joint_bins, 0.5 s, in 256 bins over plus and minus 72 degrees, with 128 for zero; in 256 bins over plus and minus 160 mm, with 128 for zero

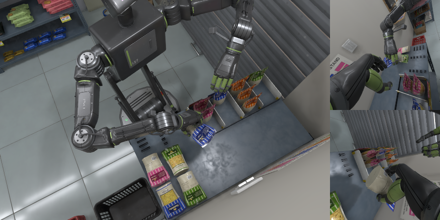R joints 86 40 -83 105 95 -51 -50, 490 -32 194, 44 10 -89, -23 97 0, 61, tips 15 10 124, 24 86 125, 6 85 125, -10 40 64, -21 39 57. L joints 102 60 -79 112 113 -59 -13, 435 136 324, 10 -18 -98, -40 89 -20, 46, tips 15 -16 124, 21 -77 125, 4 -77 125, -13 -77 121, -28 -79 109. Torso joints 465. Base. Camera 686 -301 1170, -32 21 -92, 64 77 -4

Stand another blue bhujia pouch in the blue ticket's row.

116 138 143 140 151 135 62 155 128 128 128 128 128 128 128 128 128 128 128 129 128 128 129 120 114 140 111 159 117 87 121 128 128 128 128 128 128 128 128 128 128 128 128 128 128 128 127 128 128 128
